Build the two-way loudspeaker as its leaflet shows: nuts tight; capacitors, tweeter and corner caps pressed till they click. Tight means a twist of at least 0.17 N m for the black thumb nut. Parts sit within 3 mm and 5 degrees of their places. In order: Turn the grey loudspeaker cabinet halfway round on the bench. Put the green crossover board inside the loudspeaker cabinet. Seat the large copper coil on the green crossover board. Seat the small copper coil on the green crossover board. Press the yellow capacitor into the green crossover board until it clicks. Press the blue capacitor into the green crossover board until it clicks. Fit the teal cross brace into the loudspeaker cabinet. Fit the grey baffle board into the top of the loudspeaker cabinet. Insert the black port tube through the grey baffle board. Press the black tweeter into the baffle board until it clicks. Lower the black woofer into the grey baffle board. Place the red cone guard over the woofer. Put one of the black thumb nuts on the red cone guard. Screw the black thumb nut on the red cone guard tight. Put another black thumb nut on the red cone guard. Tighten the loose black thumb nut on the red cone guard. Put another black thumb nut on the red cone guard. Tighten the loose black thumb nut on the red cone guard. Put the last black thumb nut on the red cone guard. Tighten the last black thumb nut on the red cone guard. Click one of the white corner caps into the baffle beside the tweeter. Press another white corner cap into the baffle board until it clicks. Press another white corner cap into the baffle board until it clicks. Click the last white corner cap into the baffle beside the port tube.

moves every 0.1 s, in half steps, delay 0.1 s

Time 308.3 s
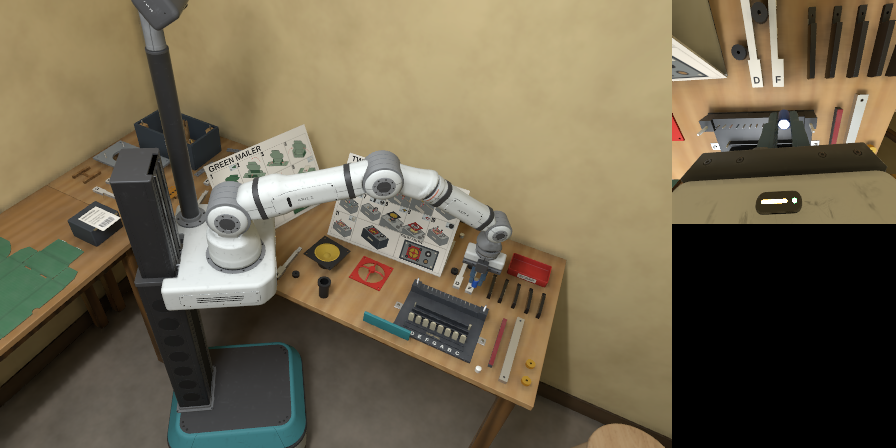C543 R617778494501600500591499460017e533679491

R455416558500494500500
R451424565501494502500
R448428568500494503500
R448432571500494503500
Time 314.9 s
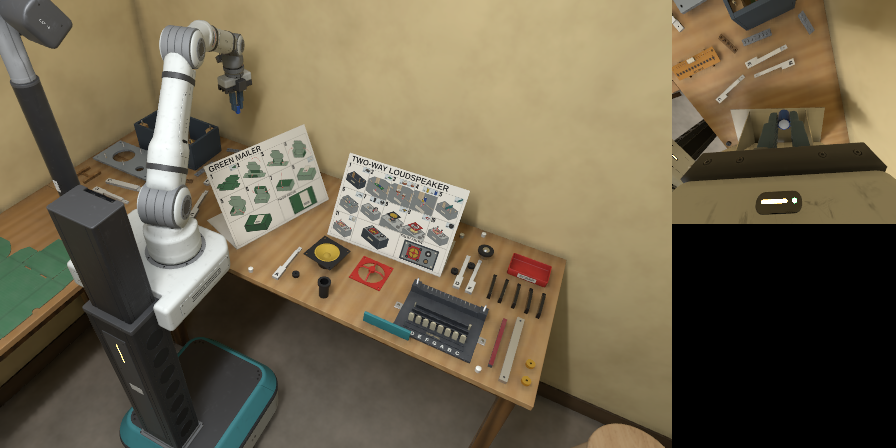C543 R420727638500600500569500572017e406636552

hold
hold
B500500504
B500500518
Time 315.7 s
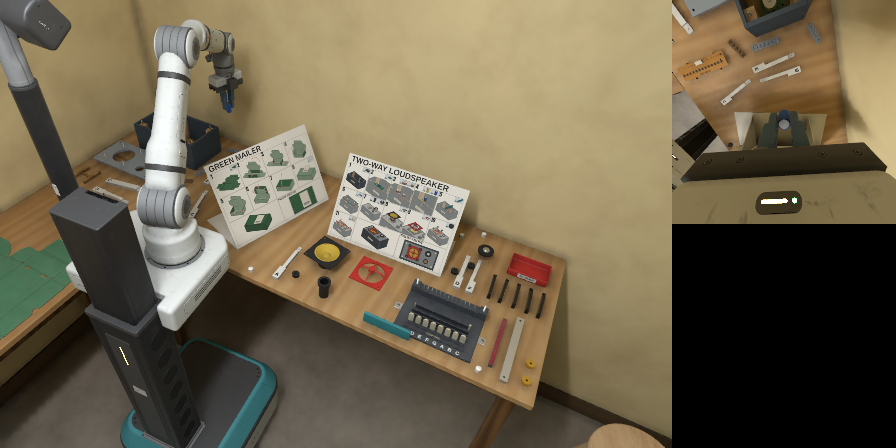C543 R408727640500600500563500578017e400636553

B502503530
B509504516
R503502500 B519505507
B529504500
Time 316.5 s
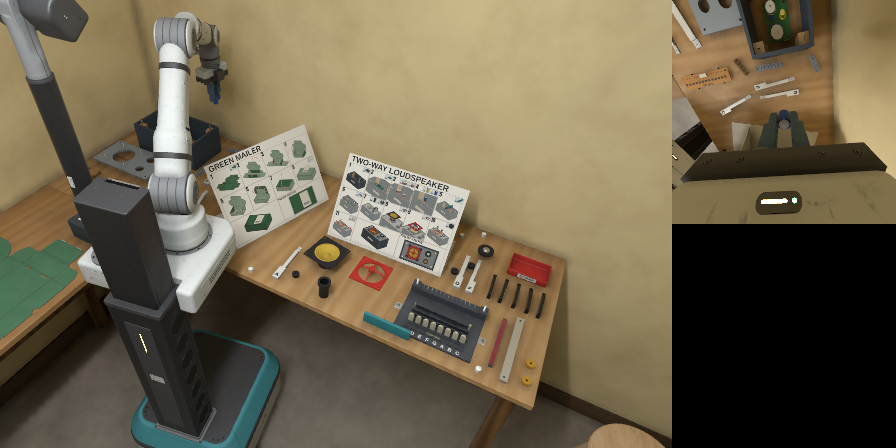C543 R399727657500600500556500583017e400636571

B525502488
B514502488
hold
hold
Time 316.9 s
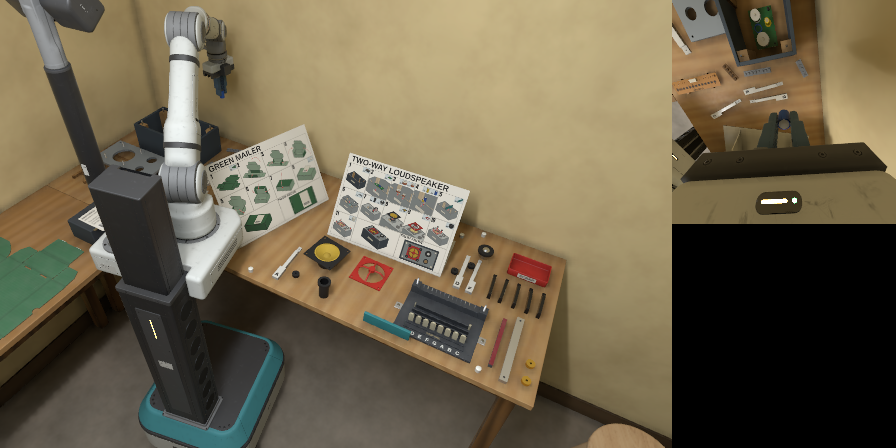C543 R403727665500600500557500582017e403636578

hold
hold
hold
hold
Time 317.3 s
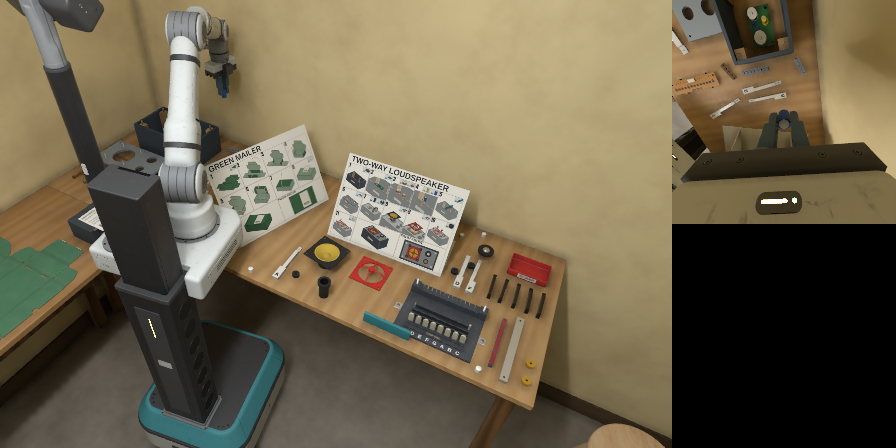C543 R404727665500600500558500582017e403636578

R493506500 B500500500
R484516505500498500500
R468532506
R453546510500496500500
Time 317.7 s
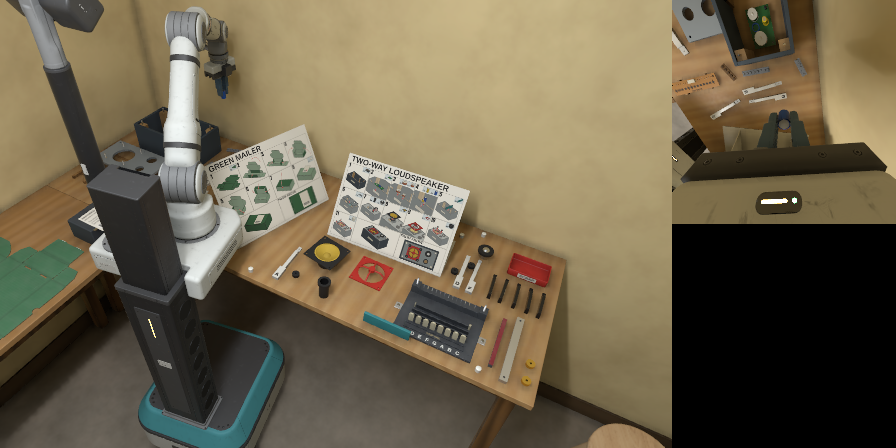C543 R402729665500600500557500582017e402637579

R438562513500496500500
R427572516500494500500
R423578517500494500500
R423578517501494502500
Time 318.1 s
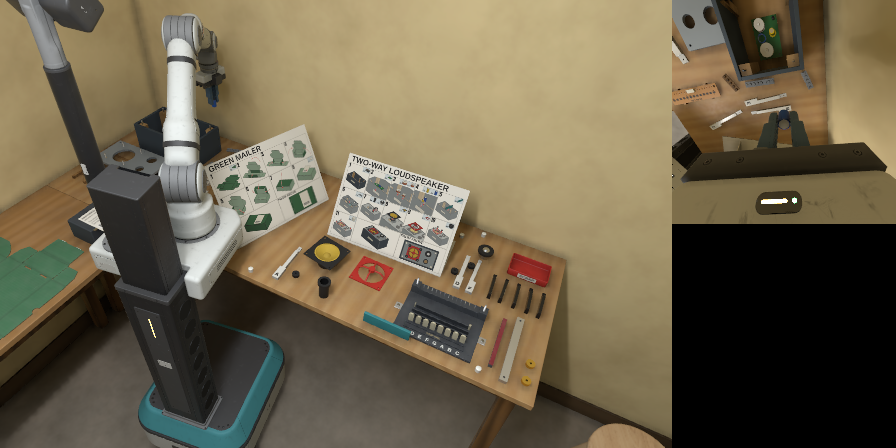C543 R389742668500600500554500584017e395644586

R423578517501494502500
R423578517
R425578516500496500500
R427580516502494499500
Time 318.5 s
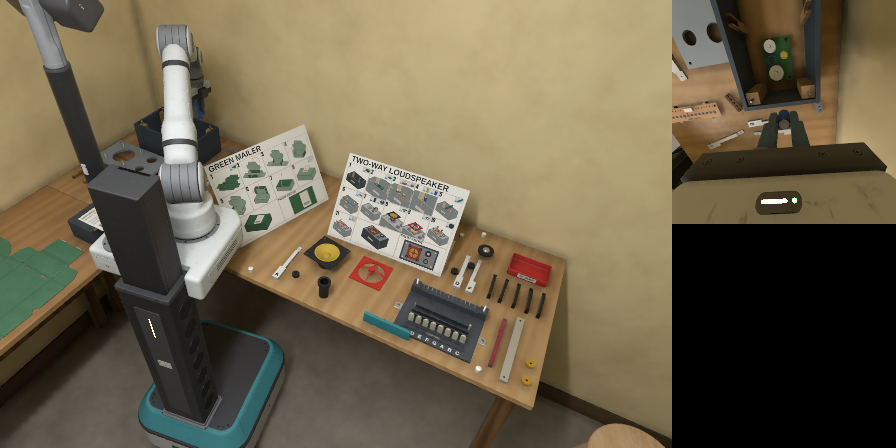C543 R373759672500600500551500586017e387654594

R431584514501494502500
R437586512501496502500
R453580510501496502500
R469572505
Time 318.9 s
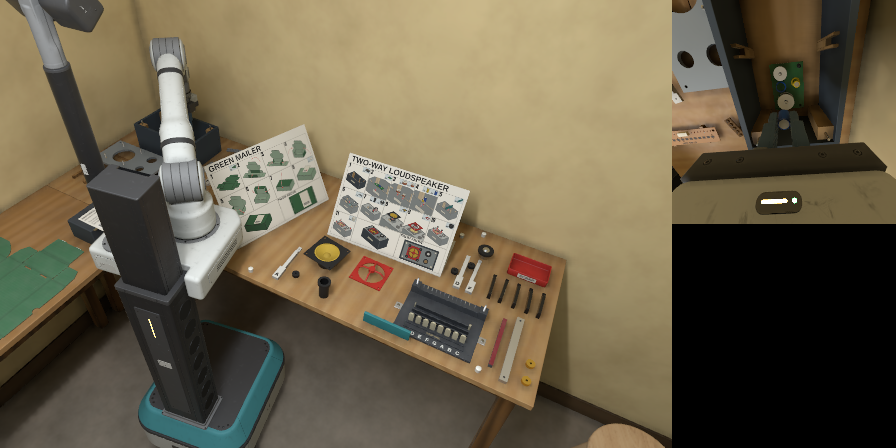C543 R359776674500600500548500588017e379667600

R486552501
R496532501
R498514501
hold
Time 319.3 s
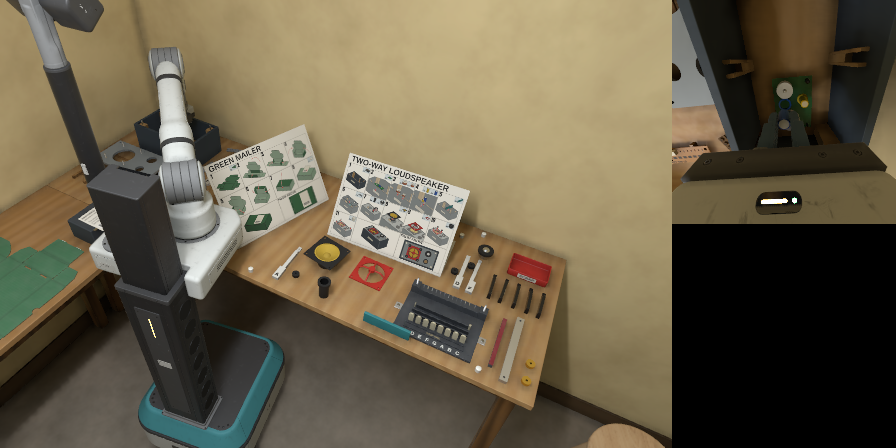C543 R356786675499600501547500588017e377673603

hold
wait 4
R502508499
R502518499
R501528502
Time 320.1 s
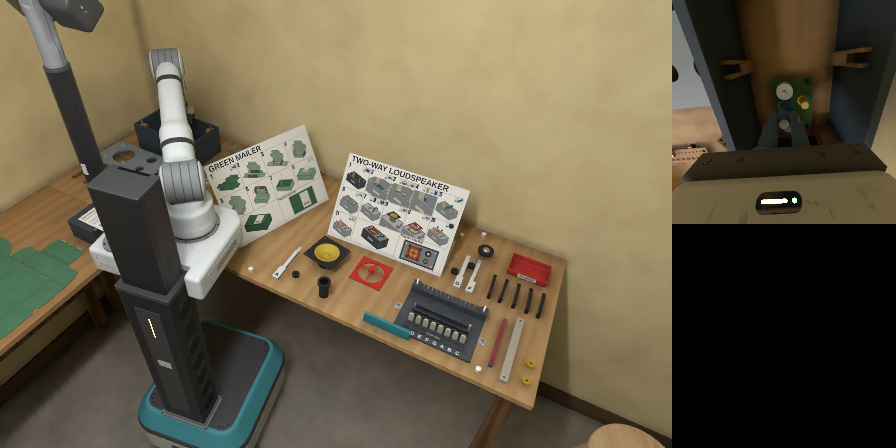C543 R356787675499600501547500588017e377674603

R501530502
R500530500
R500528500
R500522500
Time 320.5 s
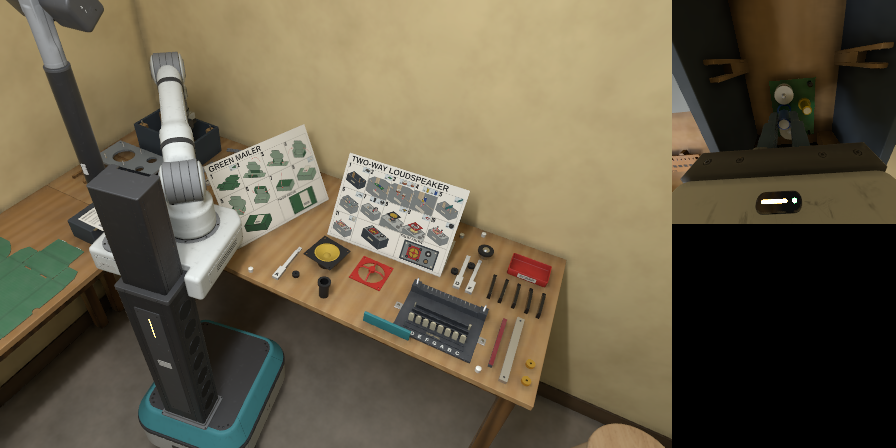C543 R356793675499600500547500588017e377678605

R500518500
R500512500
R500504500
hold
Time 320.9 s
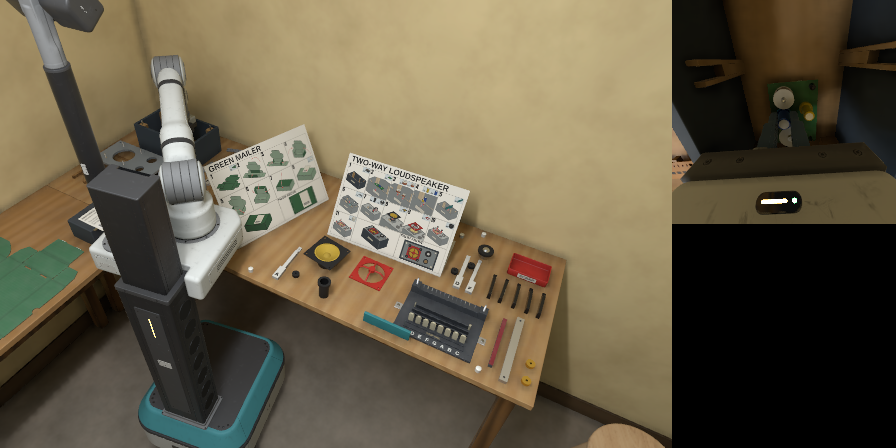C543 R356796675499600501547500588017e377680606

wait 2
R499510498
R499516498
R499522498
R499528498
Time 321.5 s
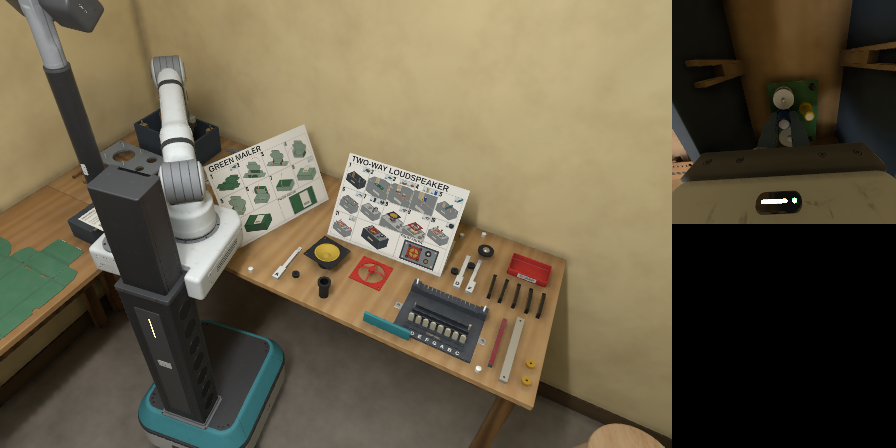C543 R356796675499600501547499588017e376680606

R499530498
R500532497
hold
hold
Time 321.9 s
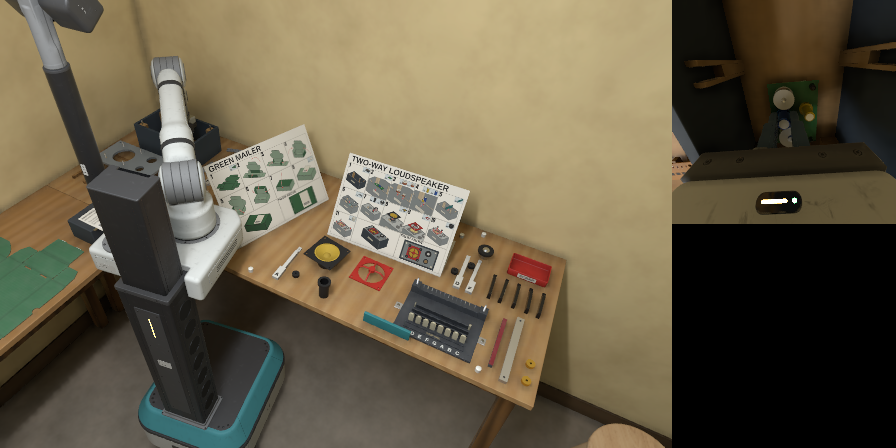C543 R356797675499600501547499588017e376680606

R500522500
R502516499
R502510499
R502504499
hold
